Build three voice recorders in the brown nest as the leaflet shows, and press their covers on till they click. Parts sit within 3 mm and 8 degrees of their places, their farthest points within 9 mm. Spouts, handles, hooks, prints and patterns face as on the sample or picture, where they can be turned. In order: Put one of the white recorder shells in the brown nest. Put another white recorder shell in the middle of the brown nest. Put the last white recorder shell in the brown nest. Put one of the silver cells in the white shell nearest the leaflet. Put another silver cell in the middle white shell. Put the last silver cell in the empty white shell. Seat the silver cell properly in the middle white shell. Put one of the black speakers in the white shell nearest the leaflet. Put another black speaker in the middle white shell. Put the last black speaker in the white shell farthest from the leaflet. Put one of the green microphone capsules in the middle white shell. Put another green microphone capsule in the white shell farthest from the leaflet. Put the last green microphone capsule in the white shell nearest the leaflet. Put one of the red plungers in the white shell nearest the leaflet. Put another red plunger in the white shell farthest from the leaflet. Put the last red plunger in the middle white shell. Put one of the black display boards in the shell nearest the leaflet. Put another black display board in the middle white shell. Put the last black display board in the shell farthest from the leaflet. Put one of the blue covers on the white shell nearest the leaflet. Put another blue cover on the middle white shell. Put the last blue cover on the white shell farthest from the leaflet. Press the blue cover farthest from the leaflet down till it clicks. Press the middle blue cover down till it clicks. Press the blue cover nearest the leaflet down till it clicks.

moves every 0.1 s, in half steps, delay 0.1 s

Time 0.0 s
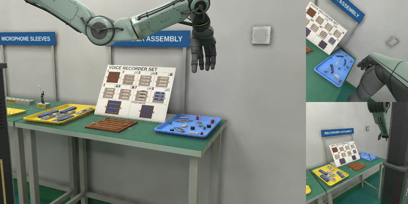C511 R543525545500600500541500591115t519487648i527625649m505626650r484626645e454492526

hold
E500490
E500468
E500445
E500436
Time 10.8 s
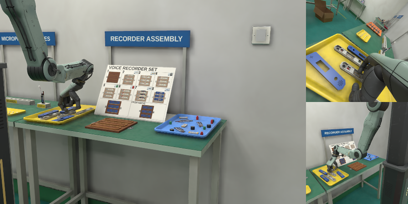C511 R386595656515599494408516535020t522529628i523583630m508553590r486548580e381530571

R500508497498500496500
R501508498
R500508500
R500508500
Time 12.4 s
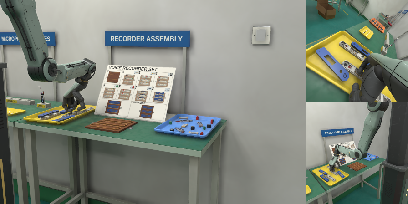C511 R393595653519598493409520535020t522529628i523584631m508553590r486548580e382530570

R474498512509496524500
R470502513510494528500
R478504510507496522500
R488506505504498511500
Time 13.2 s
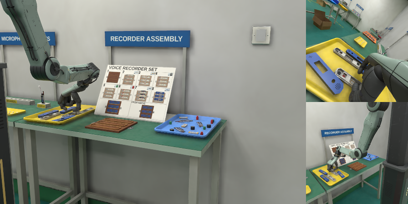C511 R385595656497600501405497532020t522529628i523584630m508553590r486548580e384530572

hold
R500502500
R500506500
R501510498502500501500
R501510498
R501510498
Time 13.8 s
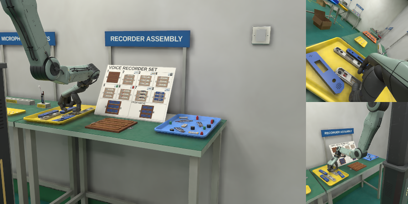C511 R385596656497600501405497532020t522529628i523584630m508553590r486548580e385530572

R502510501
R500510500
R500508500
R500508500
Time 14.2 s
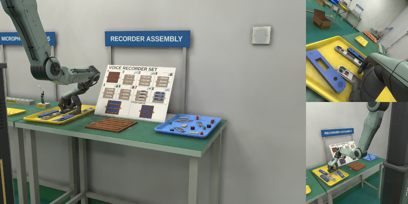C511 R385599656496600502406496533020t522529628i523584630m508553590r486548580e385529572

R500510500
R500510500
R500510500
R500508500
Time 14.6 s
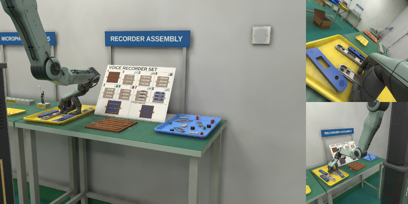C511 R385601656497600502405496532020t522529628i523584630m508553590r486548580e385529572

R500508500
R500510500
R500500500
Rt500499501
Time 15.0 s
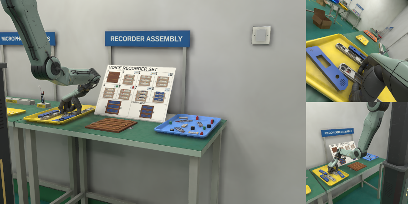C511 R385602656497600502406496533019t522530628i523584630m508553590r486548580e385529573

Rt500499501
hold
hold
hold
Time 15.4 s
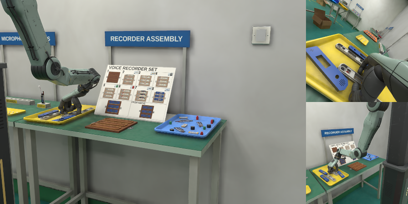C511 R385602656497600502405496533020t522529628i523584630m508553590r486548580e385529572

R500502500499500502500
R500504497t500501500i500499500
R500504497499500502500t500505500i500496500
hold
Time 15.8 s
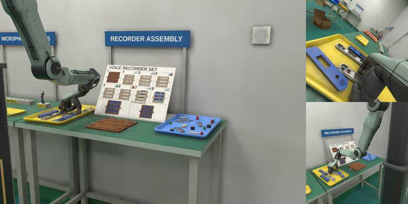C511 R385602656496600501406496533020t522529628i523583630m508553590r486548580e385529573

Ri501496501
Rt500498500i500499500
Rt501500500i500498499m500500498r500500498
Rt501503499i501496498m500499496r500500496
R500502500t501504499
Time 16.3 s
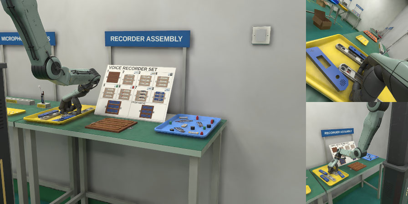C511 R385602656496600501406496533016t522531628i523580630m508553589r486548579e385529573

Rt501505499i501494498m500500496r500500496
Rt500505499m500500496r500500497
Rm500500496r500500497
Rm500500496r500501497
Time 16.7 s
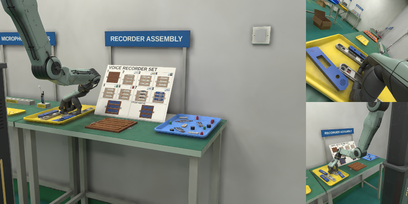C511 R385602656496600501406496532014t522533628i523579630m508552583r486548574e385529573

Rm500500496r500501497
hold
R500496500m500500497r500501497
R500484500
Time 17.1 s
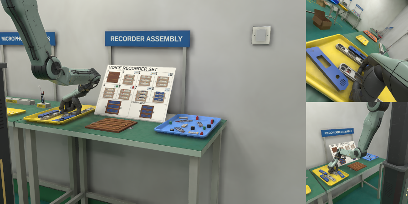C511 R385602656496600501406496533014t522533628i523579630m508552579r486549571e385529573

R505464497500504500500m500501498r500501497
R518448492500512500500
R541446480500528500500
R563458470499544502500m500501499r500501499
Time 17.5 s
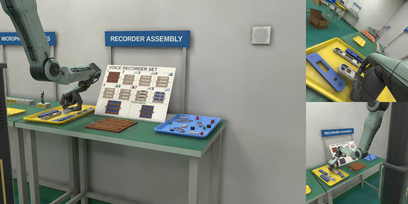C511 R388593655496600501408496539014t522533628i523579630m508553577r486551568e385530570

R583478463499556502500
R595492458499562502500
R598500455498566499500
R598502455498568499500
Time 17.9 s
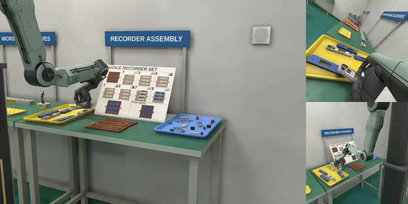C511 R407589646496600502433495575015t522533628i523579630m508554576r486552567e384534557

R598502455498566499500
R599502457498566499500
R599502457498568499500
R599502457498568499500
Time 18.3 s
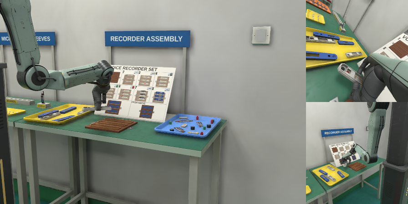C511 R429589636496600504479496598015t522533628i523579630m508554576r486552567e381536547

R598506458498566496500
R592514458498562496500
R577528464498552499500
R558540473498540499500
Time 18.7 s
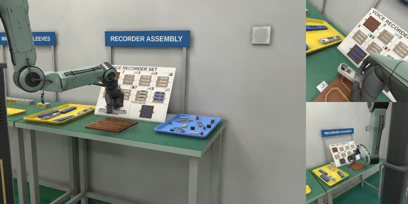C511 R449591627498600504527496596015t522533628i523579630m508554576r486552567e378537543

R534536485500524497500
R515524495500510497500
R503512500
R500504500
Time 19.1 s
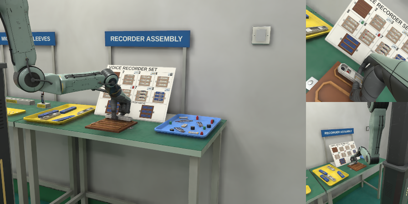C511 R456598624499600504541496591015t522533628i523579630m508554576r486552567e378537542

hold
R500500500498500499500
hold
hold
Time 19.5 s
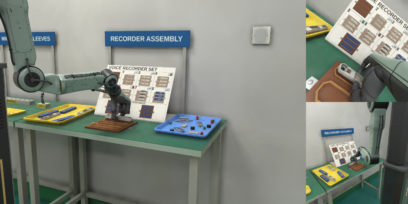C511 R456598624500600504541497591015t522533628i523579630m508554576r486552567e378537542

R501502496497500500500
R501504493494500500500
R501506496
R500506500497500500500
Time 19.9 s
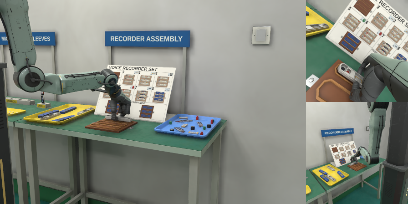C511 R456598623500600502541499591015t522533628i523579630m508554576r486552567e379537542

hold
R500500500
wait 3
Rt500503499i500497499
Rt499500500i500499500
Rt500499500i500501500
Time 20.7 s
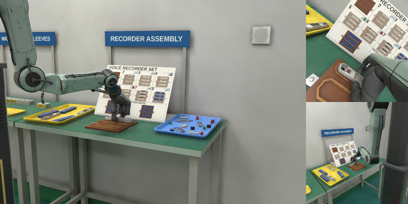C511 R456599623500600500541500591015t522533628i523579630m508554576r486552567e379537543

hold
R500502500t500499500i500501500
Rt500498500i500501500
Rt500496500i499504500
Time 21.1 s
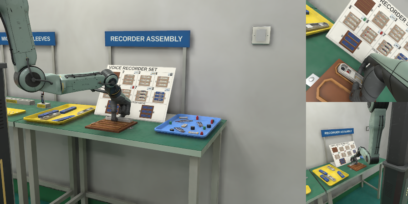C511 R456599623500600500541500591017t522532629i523581630m508554576r486552567e379537543

Rt500496500
Rt500498500i499504500
hold
Ri500499500
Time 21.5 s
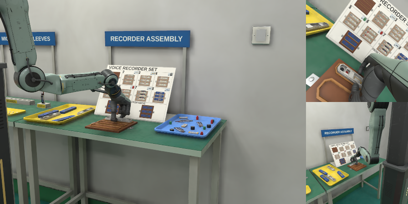C511 R456599623500600500541500591022t522528629i523584630m508554576r486552567e379537543

Ri500499500
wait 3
Rt500501500
R500496500t501501500
R500486500
R500466500m500499505r500498505
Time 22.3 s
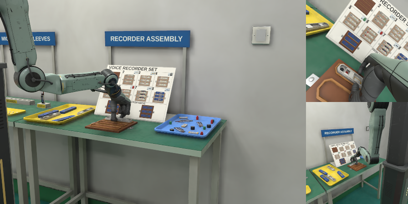C511 R456599623500600500541500591021t522528629i523584630m508554576r486552567e379537543

R500444500t500499500m500500507r500498506
R500442500m500500507r500499506
R500460500i500500501m500500507r500499507
R500480500m500499506r500499506
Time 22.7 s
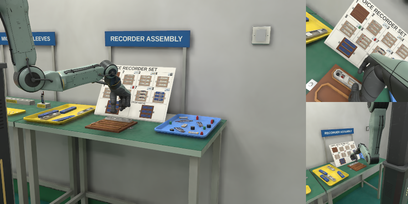C511 R456588623500600501541500591022t523528629i523584630m508553583r486550573e379537542

Rm500499505r500499505
hold
R500500500
Rm500500501r500500501
Rt500500501i500502502m500500501
Rt500494510i500510512m499501514
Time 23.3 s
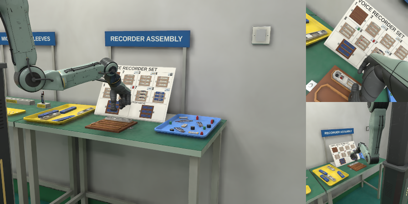C511 R456586623500600500541500591021t523528629i523584631m508552589r486548579e379537543

Rt501479519i501525519m498512537
Rt501467518i505534515m499545555
Rt498467508i507524506m501569544
Rt497481501i507511501m502552522
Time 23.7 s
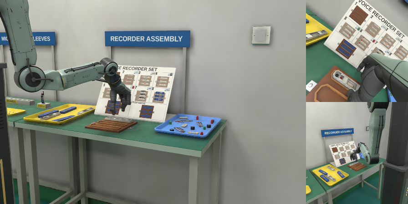C511 R456586623500600500541500591060t523508647i524611650m506565628r486548580e379537543

Rt497492499i504506499m502530503
Rt498497499m501513499
hold
R497498500t499505501i500496501m500496500
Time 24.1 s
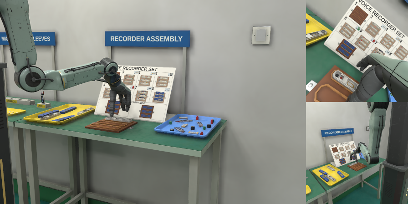C511 R456586623500600500541500591114t520489648i530624650m508619650r486548580e379537543

R490492502502496501500t500509501i500492501m500489500
R478486504503490500500t500512501i500490500m500487500
R450488512504476498500t500511500i500490499m500489500
R419496520507460498500t500511500i500490500m500490501
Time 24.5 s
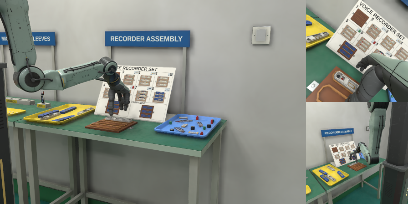C511 R453585624499600501538499593100t520497649i530617650m508614649r486548580e378537542

R394500524510450498500t500511500i500490500m500489500
R381500526511444499500t500511500i500490500m500489500
R377500528513442501500t500511500i500489500m500489500
R377500528513440503500t500510500i500489500m500489500
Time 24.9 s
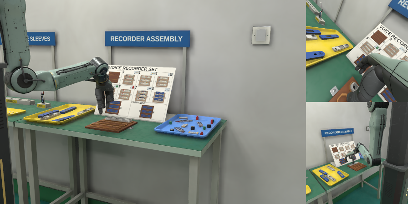C511 R432584629500600508503492600073t520510649i530604650m508601650r486548580e372537538

R381500529512440505500t500510500i500489500m500489500
R381500529512440508500t500509500i500489500m500489500
R379500529512442508500t500509500i500490500m500495500
R379500529511442509500t500502500i500495500m500496500
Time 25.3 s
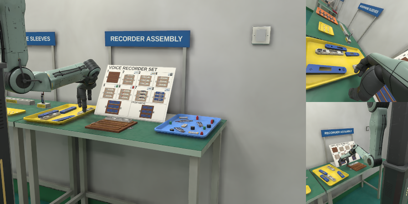C511 R405584636493599515459484590047t520522649i530590650m508587650r486548580e370537537

R380500531509440511500t500503500i500497500m500499500
R382500532509440511500t500501500m500498500
R383500530508442512500t500506499i500497499m500497499r500500498
R389502530506444511500t500502500i500499500m501500500r501500500
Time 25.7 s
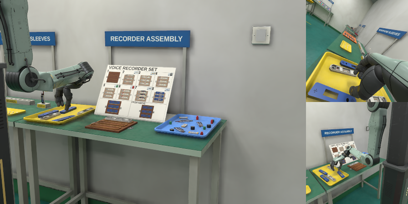C511 R377584642481597516425475562038t520527649i530584650m508584650r486548580e373537543

R411510523505456510500m500501500r500500501
R437516517503468508500r500500501
R465518509500482506500
R486518504
